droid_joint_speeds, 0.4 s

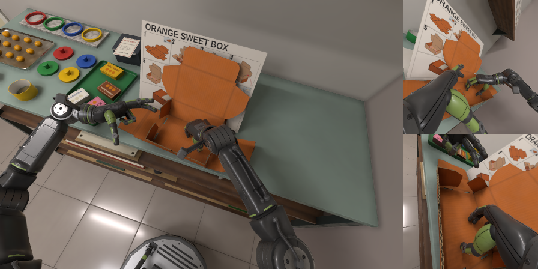R joints 87 -4 -84 54 84 -57 1, 568 159 877, 0 0 -100, 54 84 0, 55, tips 15 11 124, 24 81 125, 7 82 125, -10 40 66, -21 39 60. L joints 22 62 -8 83 139 -66 6, 477 325 972, -13 -97 -20, -99 14 -7, 96, tips 17 31 114, 27 -143 97, 4 -129 119, -10 -37 59, -21 -38 54. Torso joints 310. Base. Camera 299 24 1510, 43 18 -89, 49 -87 6

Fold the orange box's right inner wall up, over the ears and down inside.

[0.03, 0.00, 0.02, 0.00, 0.01, -0.03, 0.00, 0.33, -0.001, -0.003, 0.000, 0.001, 0.003, 0.001, -0.002, 0.003, 0.001, 0.000, 0.000, 0.000, 0.000, 0.000, 0.000, 0.00, 0.00, 0.00, 0.01, 0.00, 0.00, 0.00, 0.00, 0.000, 0.000, 0.000, 0.000, 0.000, 0.000, 0.000, 0.000, 0.000, 0.000, 0.000, 0.000, 0.000, 0.000, 0.000, 0.000, 0.000, 0.000, 0.000]
